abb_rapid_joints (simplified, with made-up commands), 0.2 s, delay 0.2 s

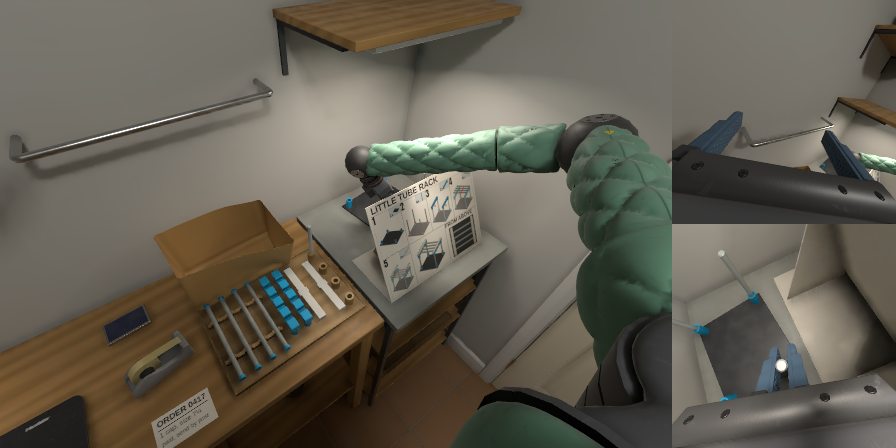R joints 77 53 -101 93 55 -93 136, 791 -482 150, 1 -56 -83, -100 -2 0, 11. L joints 58 92 -43 143 35 -32 -110, 619 333 680, 91 -40 -7, -39 -92 6, 110. Torso joints 848. Base. Head -22 45. Camera 136 -29 810, 65 -26 -71, -37 -93 0
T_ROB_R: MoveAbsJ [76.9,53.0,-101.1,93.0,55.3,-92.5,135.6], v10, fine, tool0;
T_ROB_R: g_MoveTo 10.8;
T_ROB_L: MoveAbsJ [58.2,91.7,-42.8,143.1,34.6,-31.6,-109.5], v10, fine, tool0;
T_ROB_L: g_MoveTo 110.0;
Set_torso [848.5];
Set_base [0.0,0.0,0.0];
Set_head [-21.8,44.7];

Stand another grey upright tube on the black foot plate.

T_ROB_R: MoveAbsJ [76.3,52.7,-101.1,92.2,55.2,-91.9,135.5], v40, fine, tool0;
T_ROB_R: g_MoveTo 0.0;
T_ROB_L: MoveAbsJ [58.2,91.6,-42.7,143.0,34.7,-31.7,-109.7], v10, fine, tool0;
Set_base [0.1,-0.1,0.0];
Set_head [-21.7,44.7];
